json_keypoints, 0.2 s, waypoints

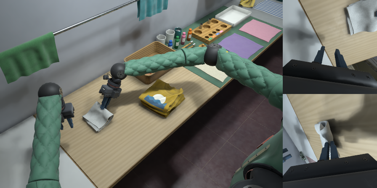R 863 150 74, 0 57 -82, -1 -82 -57, 6. L 832 379 152, -5 -7 -100, -57 -81 9, 34. Base. Camera 144 620 1027, 48 -51 -71, -71 -70 2
{"right": {"points": [863.3, 80.9, 172.0, 863.3, 160.5, 81.2, 863.2, 138.8, 66.0]}, "left": {"points": [837.8, 387.6, 271.9, 816.1, 357.0, 154.8, 847.0, 400.7, 150.0]}, "base": [0.0, 0.0, 0.000]}

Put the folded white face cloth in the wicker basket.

{"right": {"points": [872.3, 55.3, 182.0, 872.1, 135.9, 92.1, 872.0, 114.6, 76.8]}, "left": {"points": [838.2, 388.2, 271.4, 816.5, 356.7, 154.5, 847.0, 400.7, 149.3]}, "base": [-0.2, 0.0, 0.000]}
